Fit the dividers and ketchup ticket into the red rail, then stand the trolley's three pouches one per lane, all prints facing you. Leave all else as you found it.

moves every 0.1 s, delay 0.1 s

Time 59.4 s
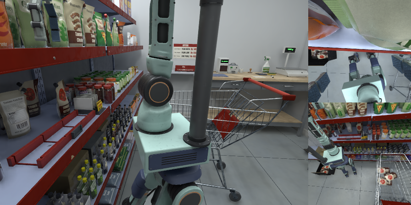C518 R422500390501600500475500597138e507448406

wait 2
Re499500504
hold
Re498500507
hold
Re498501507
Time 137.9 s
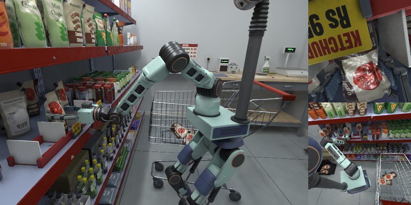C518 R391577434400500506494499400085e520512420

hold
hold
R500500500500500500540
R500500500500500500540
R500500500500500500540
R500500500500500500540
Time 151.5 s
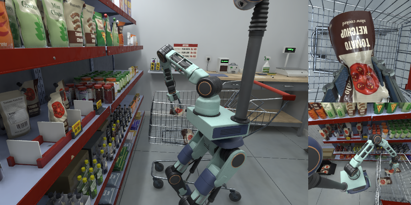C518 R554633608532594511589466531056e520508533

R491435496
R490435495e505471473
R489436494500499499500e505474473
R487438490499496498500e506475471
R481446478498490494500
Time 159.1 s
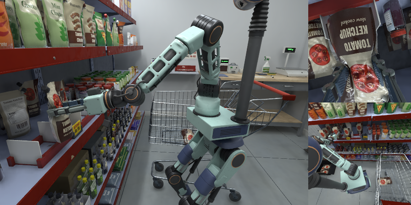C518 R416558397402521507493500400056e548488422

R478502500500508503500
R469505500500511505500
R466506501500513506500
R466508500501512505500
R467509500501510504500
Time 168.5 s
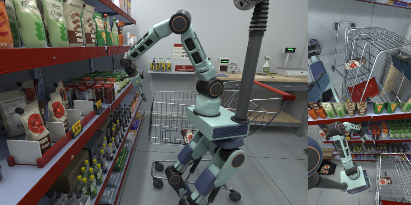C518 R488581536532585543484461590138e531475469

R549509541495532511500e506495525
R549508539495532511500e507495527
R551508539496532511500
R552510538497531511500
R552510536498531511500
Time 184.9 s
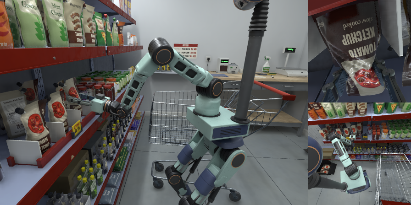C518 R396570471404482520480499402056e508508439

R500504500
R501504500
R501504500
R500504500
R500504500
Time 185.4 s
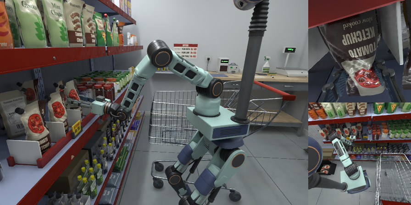C518 R396573471404482520480499402056e507510438

R500504500
R500504500
R500504500
R500504500
R500504500
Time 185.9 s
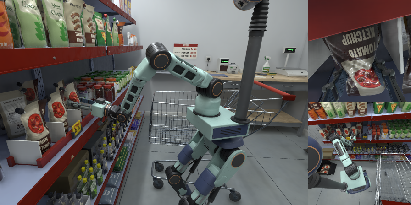C518 R396576471404482520480499402056e505513438

R501504500
R501504500
R500505500
R500506500
R500499500
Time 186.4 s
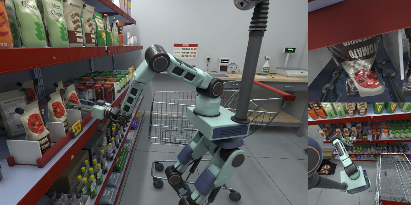C518 R396578471404481520480499402056e504515438

R500497500
hold
hold
hold
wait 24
R500500500500500495527
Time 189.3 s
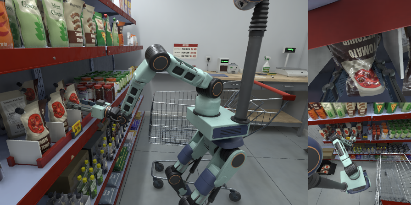C518 R396577471404482520480499402056e505514438

R500499500500500491500
R501498500500500490500
R501498500500500489500
R500498500500500489500
R500499501500500491500
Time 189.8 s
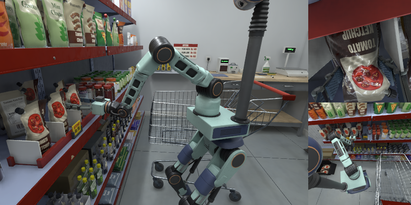C518 R396576470402498520480502402084e511503440

R500499501500500495500
R500499501500500498500
hold
hold
R500500500
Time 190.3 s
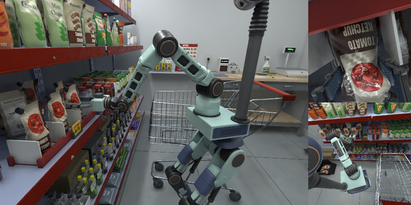C518 R396576471402505520481503402084e512500441

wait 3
R499500500500500500540
R499500500500500500540
R500500501500500500540
R500500501500500500540
R500500500500500500540
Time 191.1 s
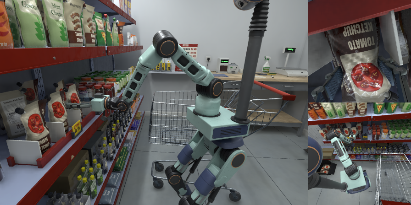C518 R396576471402505519481503402087e512500442

R500500500500500500540
R500500500500500500540
R500500500500500500529
hold
hold
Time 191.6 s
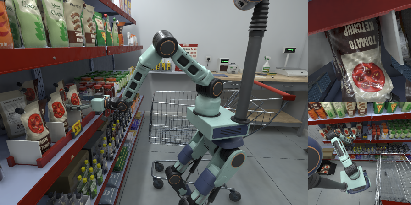C518 R396576471402505520481503402138e512500442

hold
hold
hold
hold
hold
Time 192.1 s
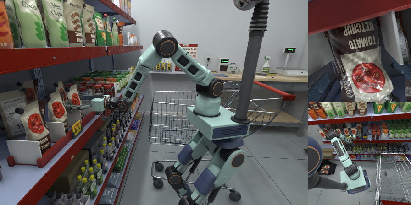C518 R396576471402505519481503402138e512500442

hold
hold
hold
R511499498
R524498495
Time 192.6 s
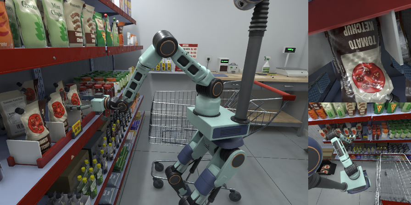C518 R398576470402505519481503402138e513499441

R534495494
R539493495500500499500
R543487498500500496500
R544481500500500494500
R543479502500501494500
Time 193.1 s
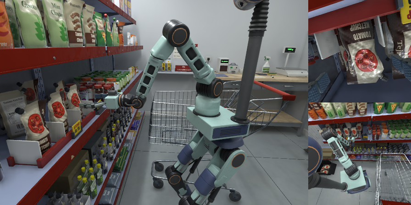C518 R419570468402510519481504402138e527485443

R539481502500501494500
R529486502500500495500
R519490502500500497500
R510495501
hold
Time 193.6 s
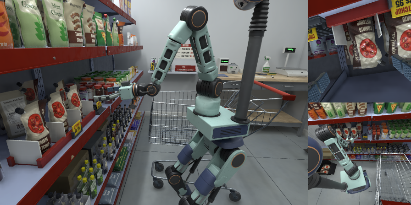C518 R433563469403517520481505402138e543473452

hold
hold
hold
hold
hold
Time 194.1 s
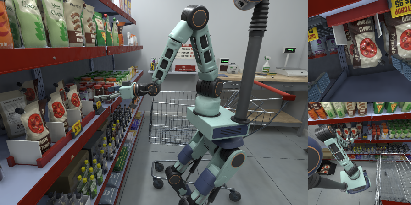C518 R433563469403517520481505402138e543473452

hold
hold
hold
hold
hold
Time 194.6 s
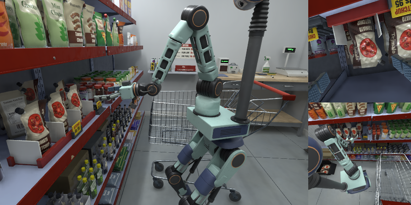C518 R433563469403517520481505402138e543473452

done
